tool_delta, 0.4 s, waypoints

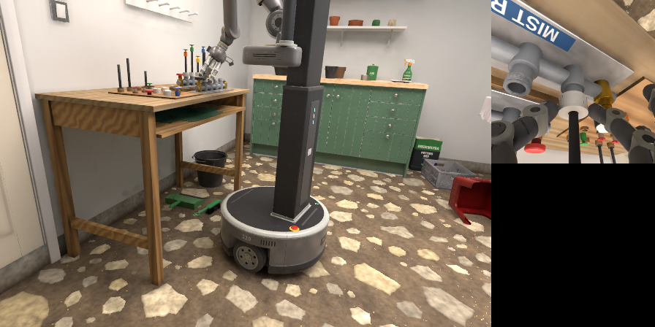R -223 71 1708, -48 86 -13, 18 -5 -98, 37, tips 0 -31 176, 30 95 176, 0 29 178, -30 96 176. Base. Camera 999, 1 32 95, 100 -5 0

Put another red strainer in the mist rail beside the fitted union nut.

R454512467494506489509t500496500i500525485m500505500r500524484 B500500500
